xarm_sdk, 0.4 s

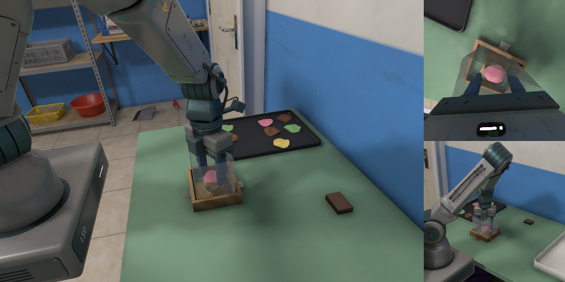R 443 37 53, 0 -1 -100, 49 -87 1, 57. Base. Camera 389 -451 451, 11 84 -53, 98 -18 -9
arm.set_servo_cartesian([443.4, 37.0, 53.3, 179.6, 0.3, 29.6])
arm.set_gripper_position(437)
base.move(0.0, 0.0, 0.0)

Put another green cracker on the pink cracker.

arm.set_servo_cartesian([443.9, 37.3, 114.1, 179.6, 0.3, 29.6])
base.move(0.0, -0.1, 0.0)
